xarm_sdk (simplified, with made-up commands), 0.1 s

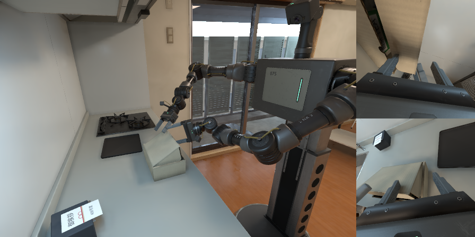R 632 -344 147, 72 32 -62, 25 -95 -20, 85. L 591 -241 149, 87 -42 -27, 25 -11 96, 84. Base. Camera 865 567 557, -33 -88 -35, -93 37 -3
right.set_servo_cartesian([632.4, -344.2, 146.5, -161.7, -49.4, 0.5])
right.set_gripper_position(657)
left.set_servo_cartesian([590.8, -241.0, 149.1, 105.9, 0.3, 64.2])
left.set_gripper_position(652)
base.move(0.0, 0.0, 0.0)

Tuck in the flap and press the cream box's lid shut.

right.set_servo_cartesian([627.5, -344.7, 136.3, -161.8, -49.4, 0.6])
left.set_servo_cartesian([593.8, -240.6, 136.8, 105.9, 0.1, 64.3])
left.set_gripper_position(654)
base.move(0.2, 0.0, 0.0)
